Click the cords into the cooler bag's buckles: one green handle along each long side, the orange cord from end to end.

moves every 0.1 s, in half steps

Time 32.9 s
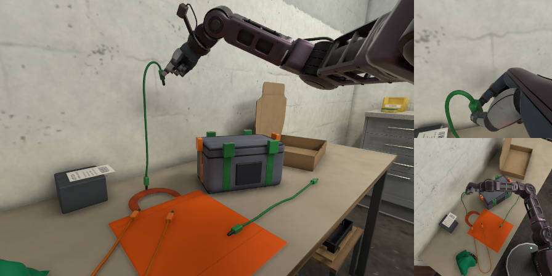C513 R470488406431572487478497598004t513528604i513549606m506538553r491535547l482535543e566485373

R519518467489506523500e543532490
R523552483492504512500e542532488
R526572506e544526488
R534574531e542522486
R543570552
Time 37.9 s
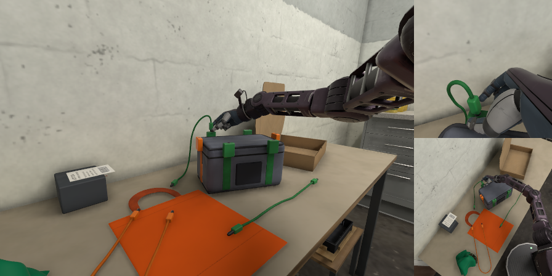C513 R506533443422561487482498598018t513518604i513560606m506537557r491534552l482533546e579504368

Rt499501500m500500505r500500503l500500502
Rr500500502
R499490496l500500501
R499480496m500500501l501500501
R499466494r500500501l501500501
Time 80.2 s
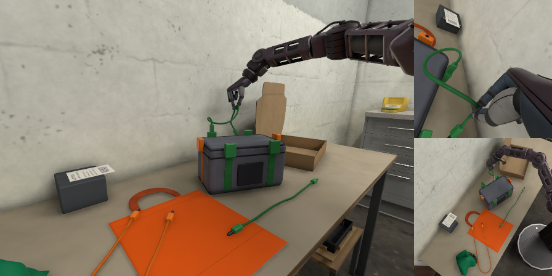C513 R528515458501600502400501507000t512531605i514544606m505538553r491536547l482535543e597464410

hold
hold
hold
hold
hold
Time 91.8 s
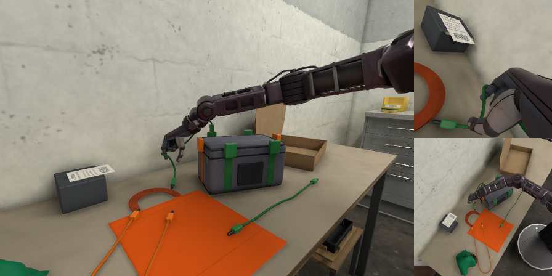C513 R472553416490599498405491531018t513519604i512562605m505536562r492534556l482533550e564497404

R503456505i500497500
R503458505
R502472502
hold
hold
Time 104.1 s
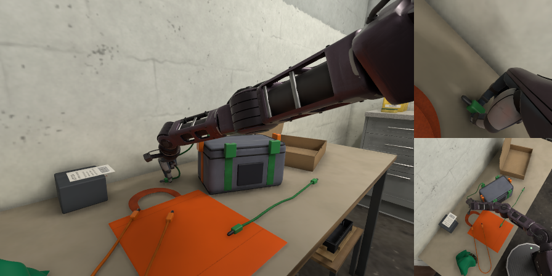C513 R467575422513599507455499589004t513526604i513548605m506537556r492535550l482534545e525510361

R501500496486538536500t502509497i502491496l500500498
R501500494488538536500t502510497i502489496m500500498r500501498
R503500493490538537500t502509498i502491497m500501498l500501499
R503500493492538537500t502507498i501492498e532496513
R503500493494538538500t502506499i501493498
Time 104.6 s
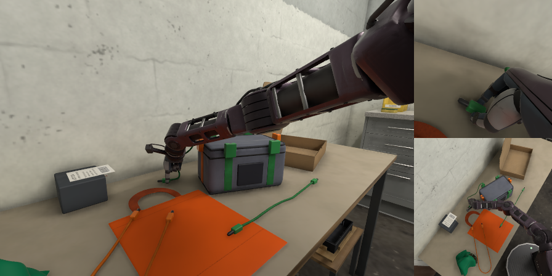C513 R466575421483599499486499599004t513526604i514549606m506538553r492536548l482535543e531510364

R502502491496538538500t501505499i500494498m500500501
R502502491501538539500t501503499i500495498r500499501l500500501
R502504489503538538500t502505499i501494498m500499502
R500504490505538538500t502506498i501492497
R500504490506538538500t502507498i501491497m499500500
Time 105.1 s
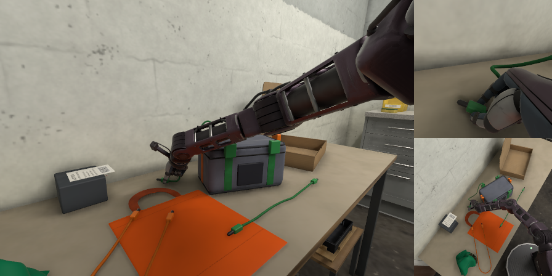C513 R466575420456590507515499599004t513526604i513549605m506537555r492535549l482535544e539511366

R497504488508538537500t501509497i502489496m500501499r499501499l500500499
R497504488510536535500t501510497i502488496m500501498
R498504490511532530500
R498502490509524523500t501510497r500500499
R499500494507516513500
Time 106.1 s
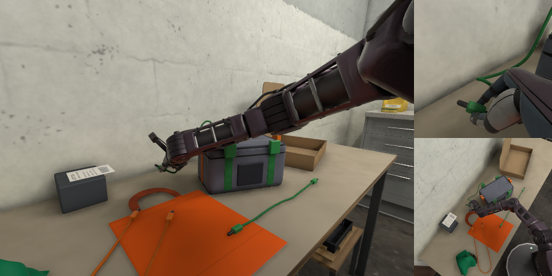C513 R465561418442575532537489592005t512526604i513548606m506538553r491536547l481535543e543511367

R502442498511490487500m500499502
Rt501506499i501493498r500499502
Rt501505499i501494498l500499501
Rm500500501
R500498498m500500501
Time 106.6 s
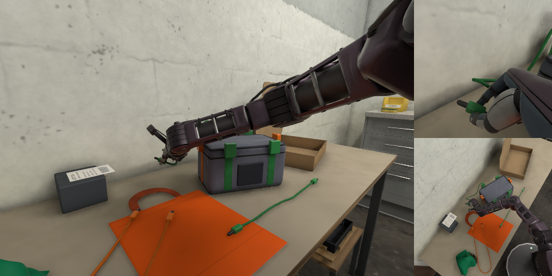C513 R465557418444576533534485593005t513525604i513548605m506537555r491535549l482534544e544507368

hold
R500472498506492492500
R498426498520482479500
R498386498529472467500
R497370497532468462500
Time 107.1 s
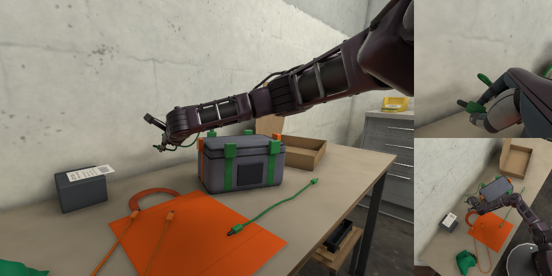C513 R464542418451579537518468593005t513525604i513548605m506537556r491535549l482534545e547501370

R499368496534468461500
R497368497535468463500
R497368497535468463500
R497372497532468462500
R502376498532468462500
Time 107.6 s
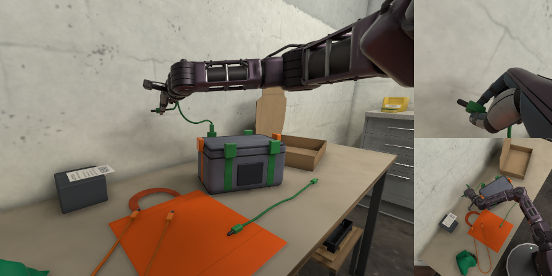C513 R464514418463580547484445582005t513525604i513548605m506537556r491535549l482534545e552488373

R508380498532468462500
R524398505534468461500
R549430516534468461500
R576462528535468463500e587412484
R599488537533468464500t500506499i501494498l501500501e594406472
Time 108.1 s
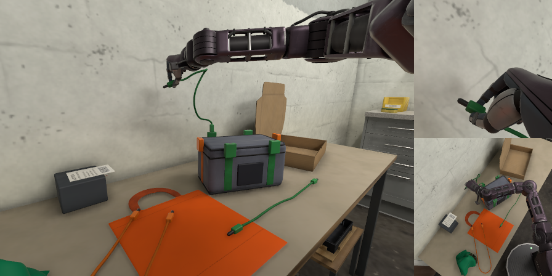C513 R475492423474573563443436551005t513525604i514548605m506537556r491535549l482534545e565472372

R615504544533468464500
R617512545532468462500
R617512545532468462500
R617514545532468462500
R616516543532468460500
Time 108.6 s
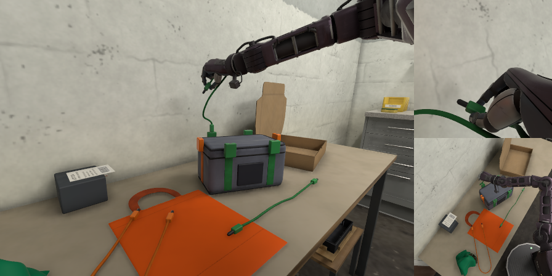C513 R504494435476561576416448515005t513525605i514548605m506537556r491535550l482534545e586461364

R614524542532468460500
R610536541532470460500
R603554540532470462500
R597568538534468461500t500508498i501492498
R590576535532468462500t500509497i501491497m500500499r500501499l500501499
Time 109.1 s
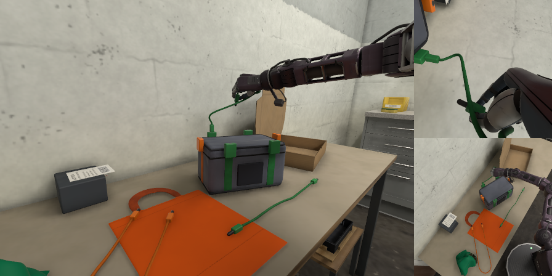C513 R530506446472546585404479480004t513525605i513548605m506537556r491535550l482534545e600480360

R578578529529472465500t500508498i501492498
R565578524522478472500t500509498i501490497
R540566515516484482500t500511497i502489496m500501499r500500499l500500499
R520548508508492490500t500510498i502490497m500501498
R504528501503496495500t500509498i501491497r500500499
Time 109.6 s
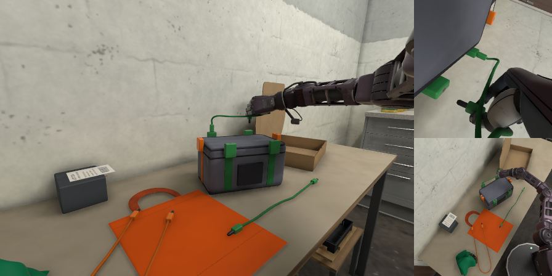C513 R542522451467538586407499464005t513525605i514547606m506538554r491536548l482535544e598496360

R499512496t500507498i501493498m500500501
R497502497r500500501l501500501
Rm500499502
hold
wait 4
R495498497
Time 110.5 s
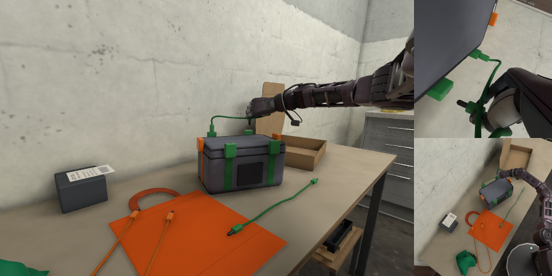C513 R542523451467538586407499464004t513525605i513548606m506537555r492536549l482535545e598496360

hold
hold
hold
R497506495497500505500
R494512491496500509500
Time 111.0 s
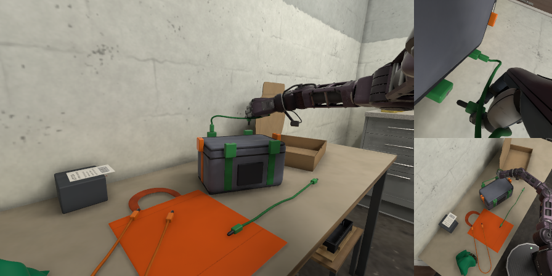C513 R541524451466538586407497464004t513525605i513548606m506537555r492536549l482535545e598497360

R496518493
R497518495
R499516496
R500514498
R500512498
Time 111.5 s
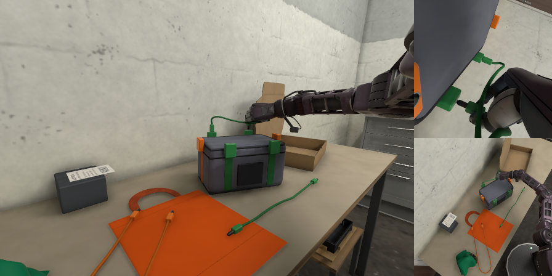C513 R541528450465538586407495464004t513525605i513548606m506537555r492536549l482535545e597500360

R498512498498500500500
hold
R497502497
Rt501508498i502491497m500500501r500499501
Ri502492497
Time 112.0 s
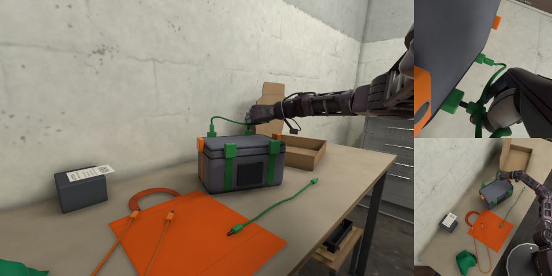C513 R541529450465539585407494464004t512526605i514548606m506537556r492535550l482534545e597501360

Rt501509498i501491497
R498504498t501514496i502485495
R498510500t503522492i504478490m500500499r500501499
R498516500t504528488i506472485m500501498r500501498l500500499
R500518500t505530486i507470482m500500498
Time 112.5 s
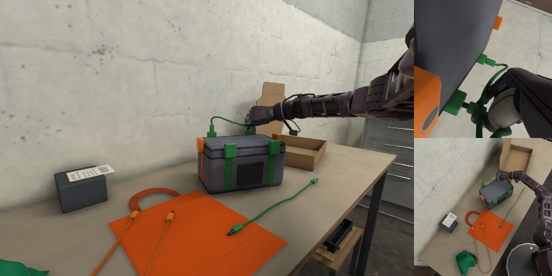C513 R541531450465539585407494464003t511527604i513547606m506537555r492535549l482535544e596502360

R500516498i506470483m500500498r500501498
Rm500500498l500501499
R500510500
R500508500500500498500
R500508500
Rt508533484i508466479
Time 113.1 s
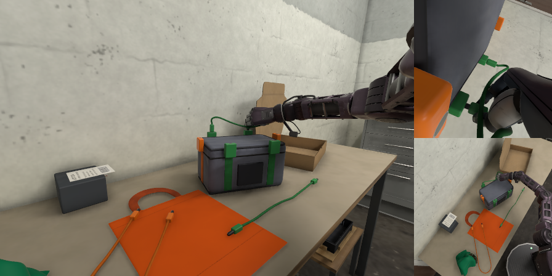C513 R541531450465538585407494464002t509528604i513547606m506538553r492536547l482535543e595503360

R500512500t508536481i508463476
R498518500
R498522500t509536480i509462475
R498522502
Rt512536481
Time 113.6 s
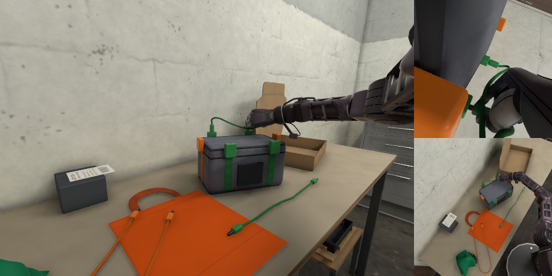C513 R541533450465538586407494464001t504529603i513548606m506538553r492536547l482535543e595504360

R498516502
hold
hold
R498510502
R498504500t512526489i506471484m500500502r500499501l500499501
R498500500t510506498i502493496m500499503r500498505l500499503
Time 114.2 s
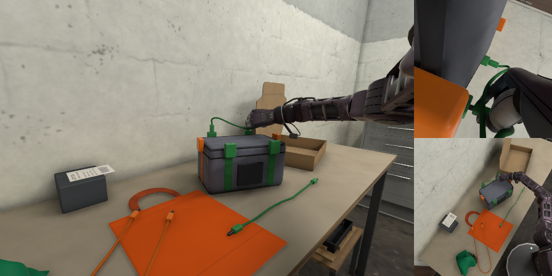C513 R541533450465538585407494464001t504529603i513548606m506537554r492536548l482535543e595504360

R498498500t509491501i500509499m499499508r500498507l500499504
R498496500t509489501i499512499m500499505r500499504l501498505
R498490498t507489501i499513499m500500503
R497484497t504492501i499508500m500500502r500500502
R499482494t502495500i499502500l500500502
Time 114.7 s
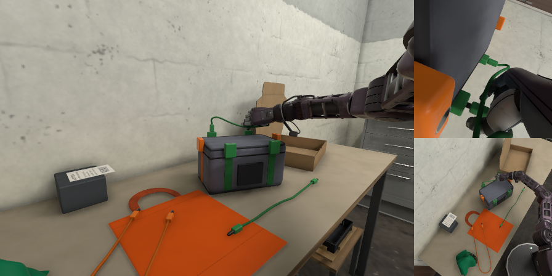C513 R541531450465539585407495464019t515517604i513561605m505536560r492534554l482533549e596502360

Rt501497500m500500503
Rt499507499i501497500
Rt499515498i502491499m500500499r500500498l500500498
Rt499521496i502485497m500500497
Ri501487496l501500498
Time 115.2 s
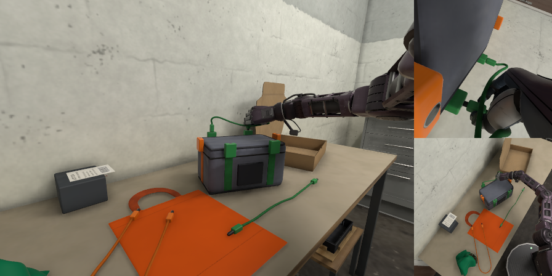C513 R541530450465539585407495464003t513528603i514551604m505536560r492534553l482533548e596501360

Rt500509498i500494498m500500497r500500498l501500498
Rt500502500i500501501m500500497r500500498
R495494497t499497501i499506502r500500498l500500498
R497488497m500500499r500501499l500501499
R498480498t499499501i499503501m500500502r500500501l500500501
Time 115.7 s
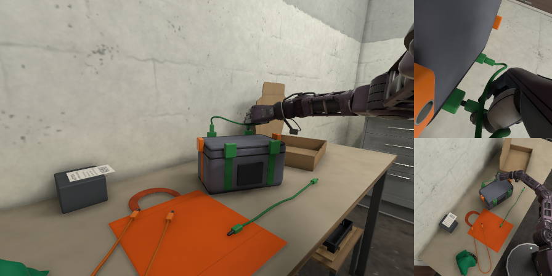C513 R541529450465539585407494464008t513526604i513556605m506536557r492534551l482533546e596501360

R504476499t500501500m500500503
R508476500m500500503r500500502l500500502
R516484500i500499500
R522492499t500501500m500500502l500500501
R520500499r500500501
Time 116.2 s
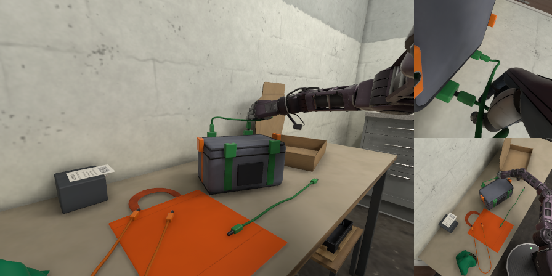C513 R544525451465539585407495464006t513528604i513556606m506536560r492534553l482533548e598498360

R514510499
R504520499i500498499
R502530500
R500536500
R500542502
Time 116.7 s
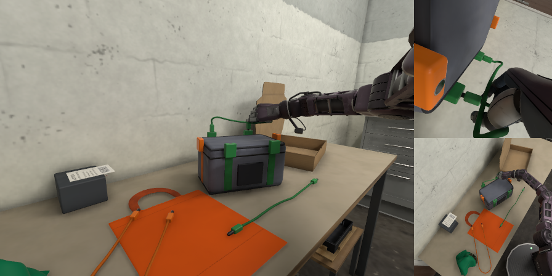C513 R545529450464537585407493464009t513528604i511563606m506536561r492534554l482533549e596501360

R501538506
R498518511
hold
R504490499
R505470497
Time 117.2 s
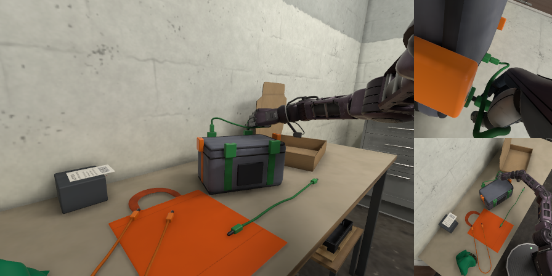C513 R545532452465539585407494464009t513528604i512563606m506536561r492534554l482533549e595503360

R505456495
R505466493
R503484495
hold
hold
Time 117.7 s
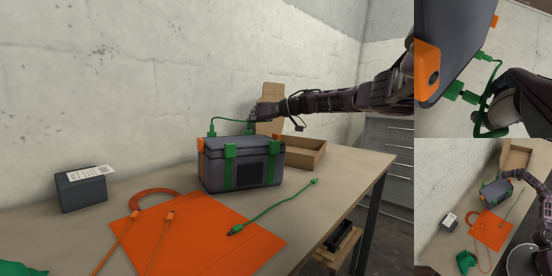C513 R545527451465539585407495464007t513528604i512560605m506536561r492534554l482533549e597499360

hold
R499492496
R499488496502502502500t501506498i502489498
R497488495t501516494i503479494m500500498r499500499l500500499
R494492493t503523490i505473490m500500497r499500498l500500498
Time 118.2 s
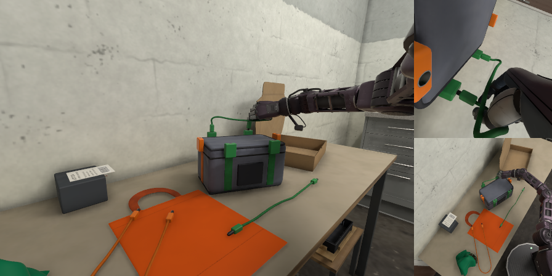C513 R545526451465538586407494465000t513533602i513556605m506536561r492534554l482533548e598499359

R496496493500500500500t503520490i505473488
R501496494t502515492i505476488m500500497r500500498l501500498
Rt502513494i504478490m500500497r500500498l501501498
R501496496t502510495i504480492r500500498
Rt501506497i503484494m500500497r500500498l500500498
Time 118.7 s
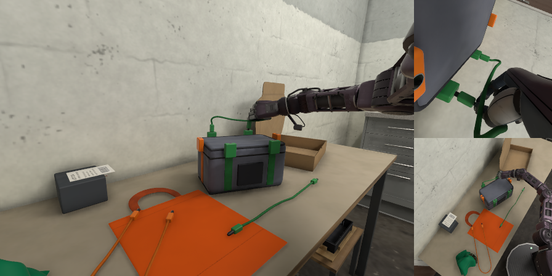C513 R544525451465538586407494465000t516539601i517552605m506536556r491534550l482534545e599499359

Rt499503499i500488496r500501498l500500498
Rt497500500i497492497r500501498
Rt498497501i498494498m500501499r500501498l500501499
Rt498496502i499495499r500501499
R502502498t499494502i500497499m500501501r500500501l500500501
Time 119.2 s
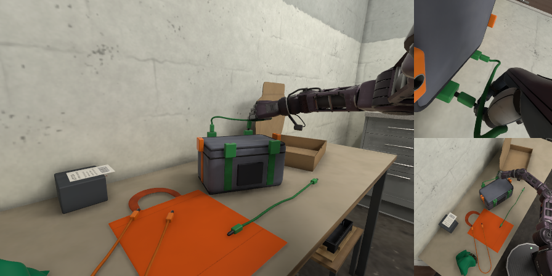C513 R544525450465538586407494465000t514537602i513552605m506537553r492535548l482534543e599499359

R500508498t499495502i500498499m500500503r500500502l500500502
R500512500i500498500m500500504r500499503l500499503
R498516500t500498501i500498500
R498516498t500498501i500499500m499500503r500499502l501499502
R496520499r500500502l501500502
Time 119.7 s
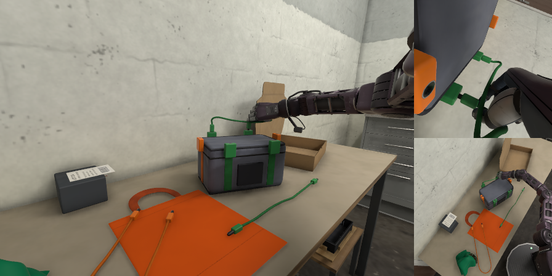C513 R544527450465537586407493465001t513532604i512554606m505537558r492534551l482533547e598500359

R496522501m500500502r500500502
Rm500500502
Rr500500501l500500501
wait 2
R501518504
R501522506m500500501r500500501
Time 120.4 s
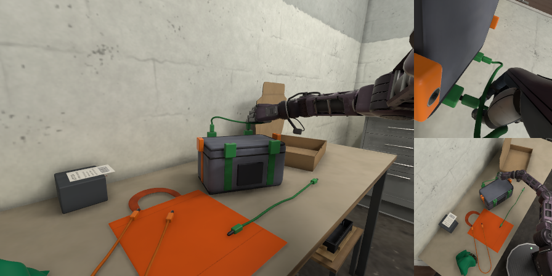C513 R544528450464537586407493464002t513532604i512556606m505537560r492534553l482533548e597501359

R503526505t500499500
R502530508
hold
Rt500501500
R502528508t500503499i501491498m500500499r500500499
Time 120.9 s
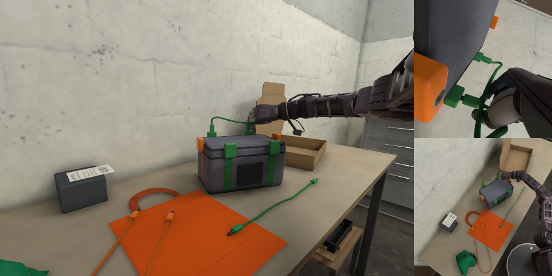C513 R544528450464536586407491464003t513531604i512558606m505537561r492534554l482533549e596502360

Rt500504499i501490498m500500498r500500498l500500499
Rt500502499m500500497l500500498
Rt500503499i502489498r500500498
R506528509t500503499i502488498m500500497r500500498l500500498
R507528511r500500498
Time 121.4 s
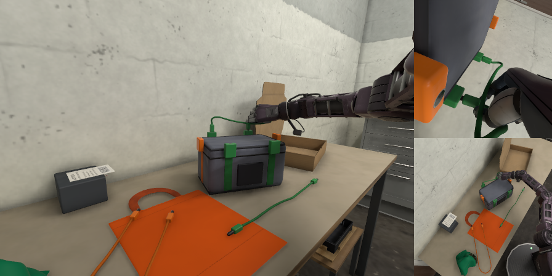C513 R544529450464537586407492464000t513536602i512556606m505537557r492534551l482533546e596502360

R509528512t500501500m500500498r500500498l501501498
R507524511t500496501i501494499r500501498
Rt500494502i501496499m500500501r500500501l500500501
Rm500500503r500500502l500499502
Rm500500504r500499503l500499503
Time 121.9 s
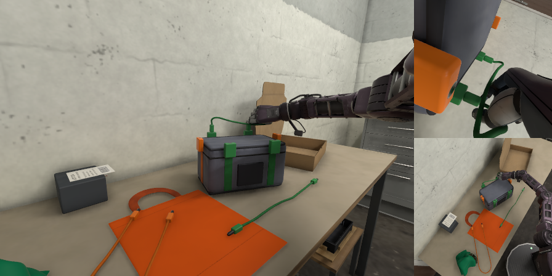C513 R545529450463537586407492464004t513532604i512560606m506537558r492534551l482533546e596503360

Rt500501500i501490499
Rt500506498i502485497m500500501
R503522512t501512495i503479495m500500498r500501498l500501499
Rt501512495i504477494r500500498l500500498
Rt501507497i503480495m500500497r500500498
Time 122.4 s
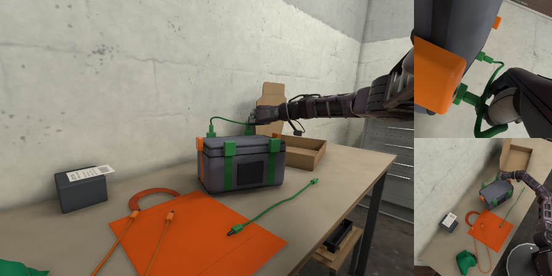C513 R544529450463537585407492463000t513540601i512558606m506537558r492534551l482533546e595503360

Ri503480495m500500497r500500498l501501498
Rt500502499i503481495r500500498l501501498
Rt500501500i503482496m500500498r500500498
Rt500498501i502484497m500500498r500501498l500500498
Rt500496501i502486497m500501498
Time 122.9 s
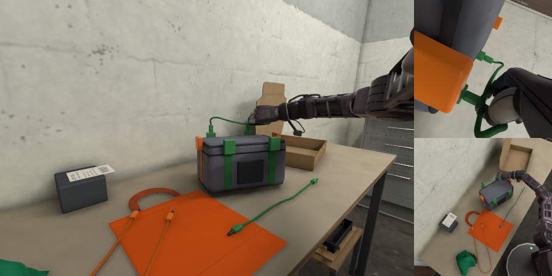C513 R544529450463537585407492463000t513540601i512559606m506537554r492535548l482534544e595503360

Rt500495502i502488498m500501499
Rt499491503i501492499m500500501r499500501l500500501
Rm500499504r499500503l500499503
Rm500499505r500499504l500499504
Rm500500505r500499504l500499504
